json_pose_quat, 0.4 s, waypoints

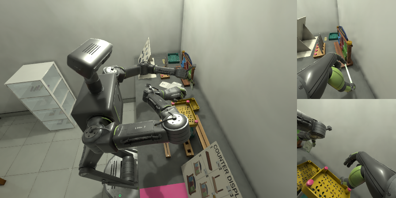R 455 86 286, 52 14 -84, 81 22 54, 39, tips 15 20 124, 23 74 125, 7 74 125, -10 40 66, -21 39 59. L 636 405 167, 58 1 -82, 1 -100 -1, 47, tips 15 -3 124, 14 -87 125, 6 -44 64, -10 -42 57, -22 -41 52. Base. Camera 268 -557 925, 0 72 -69, 99 -8 -8
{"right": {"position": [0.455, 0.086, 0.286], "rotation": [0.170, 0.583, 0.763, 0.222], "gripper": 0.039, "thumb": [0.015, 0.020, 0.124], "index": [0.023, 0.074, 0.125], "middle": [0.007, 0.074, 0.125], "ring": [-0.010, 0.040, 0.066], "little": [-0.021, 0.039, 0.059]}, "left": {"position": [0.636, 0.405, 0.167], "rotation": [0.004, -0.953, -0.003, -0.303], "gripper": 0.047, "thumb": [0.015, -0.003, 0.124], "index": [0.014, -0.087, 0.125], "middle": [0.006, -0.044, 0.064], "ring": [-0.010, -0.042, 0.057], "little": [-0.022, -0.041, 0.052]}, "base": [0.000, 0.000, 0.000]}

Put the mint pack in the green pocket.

{"right": {"rotation": [0.171, 0.583, 0.763, 0.223], "ring": [-0.010, 0.040, 0.065]}, "left": {"position": [0.636, 0.406, 0.167], "rotation": [0.005, -0.953, -0.003, -0.303], "gripper": 0.032, "thumb": [0.015, -0.011, 0.124], "index": [0.015, -0.080, 0.126], "middle": [0.006, -0.045, 0.064], "little": [-0.021, -0.041, 0.052]}, "base": [0.025, 0.011, -0.001]}
